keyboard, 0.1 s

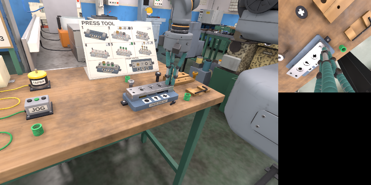R 151 266 573, 0 100 0, 88 0 48, 12. Camera 335, 3 50 87, 100 -7 0

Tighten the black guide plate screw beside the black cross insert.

> e13 x12
